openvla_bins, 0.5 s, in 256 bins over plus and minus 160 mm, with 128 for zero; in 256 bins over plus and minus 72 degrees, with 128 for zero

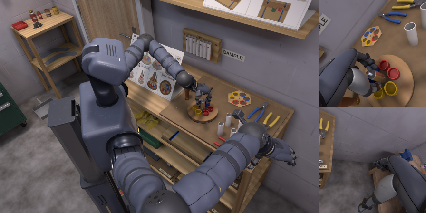R 350 177 771, 9 71 70, 96 -25 13, 96, tips 15 -12 123, 21 106 124, 4 106 125, -13 107 122, -28 104 102. L 233 -23 1288, 9 71 70, -89 37 -26, 32, tips 15 -23 124, 24 -70 125, 6 -70 125, -10 -40 66, -21 -40 59. Base. Camera 1004, -9 -71 -70

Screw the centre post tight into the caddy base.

128 128 128 128 128 128 255 128 128 128 128 128 128 128 128 128 128 128 128 128 128 128 128 128 128 119 61 60 61 128 125 128 128 131 128 128 132 128 128 128 128 128 129 129 128 128 128
